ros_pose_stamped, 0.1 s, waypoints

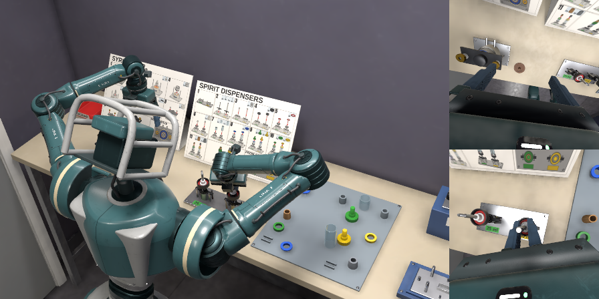R 425 -49 995, 46 19 -87, 38 -92 0, 15. L 467 333 1121, 0 0 -100, 0 -100 0, 110. Base. Camera -631 -781 2175, 64 45 -62, 53 -85 -7
right_pose: {position: {x: 0.4251, y: -0.0486, z: 0.9954}, orientation: {x: -0.948, y: -0.187, z: -0.251, w: 0.052}}
right_gripper: {position: 0.0149}
left_pose: {position: {x: 0.4672, y: 0.3333, z: 1.1212}, orientation: {x: -1.000, y: -0.001, z: 0.000, w: 0.000}}
left_gripper: {position: 0.1100}
base: {forward: 0.0000, left: 0.0000, turn_left: 0.000}

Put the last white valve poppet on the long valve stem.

right_pose: {position: {x: 0.4251, y: -0.0486, z: 0.9814}, orientation: {x: -0.949, y: -0.188, z: -0.249, w: 0.049}}
right_gripper: {position: 0.0111}
left_pose: {position: {x: 0.4660, y: 0.3333, z: 1.1211}, orientation: {x: -1.000, y: -0.001, z: 0.000, w: 0.000}}
base: {forward: 0.0003, left: 0.0005, turn_left: 0.001}
